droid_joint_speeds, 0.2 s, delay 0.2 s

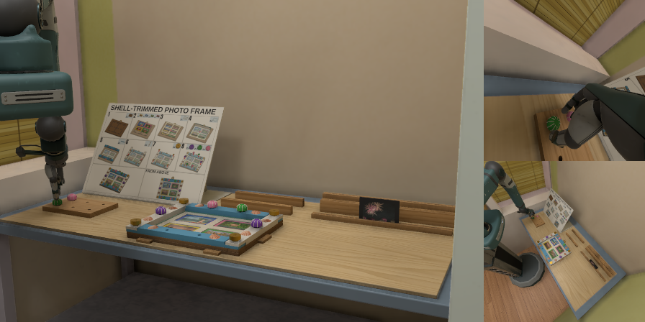R joints -63 69 106 -32 -2, 279 461 858, 1 -1 -100, 43 90 -1, 25, tips 15 19 124, 15 74 125, 7 44 74. Torso joints 845. Base. Camera -268 -1136 1259, 60 78 -19, 79 -61 -1

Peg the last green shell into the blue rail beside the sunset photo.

[0.00, 0.07, -0.05, -0.03, -0.06, 0.74, 0.000, 0.000, 0.000, 0.000, 0.000, 0.000, 0.000, 0.000, 0.000, 0.000, 0.000, 0.000, 0.00]
